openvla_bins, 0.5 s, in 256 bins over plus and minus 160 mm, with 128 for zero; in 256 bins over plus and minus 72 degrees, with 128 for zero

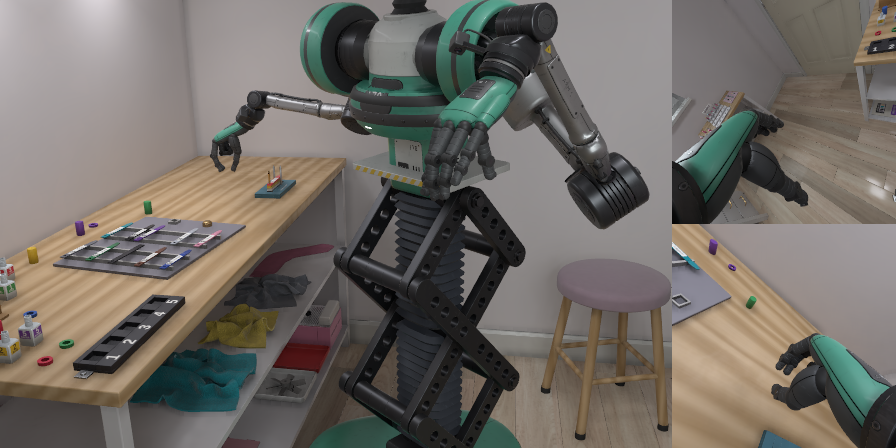R -315 -166 2051, 1 94 33, -98 -7 21, 21, tips 15 29 124, 23 65 126, 6 65 126, -10 41 65, -22 39 59. L 167 -59 945, 4 95 31, 79 -22 58, 96, tips 15 12 123, 21 -106 124, 4 -106 125, -13 -107 122, -28 -104 102. Base. Camera 576, -4 -95 -31

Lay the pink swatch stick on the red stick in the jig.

59 151 67 128 131 129 55 128 128 128 128 128 128 128 128 128 128 128 128 128 128 128 128 128 128 128 128 128 255 128 128 128 128 128 128 128 128 128 128 128 128 128 128 128 128 128 128
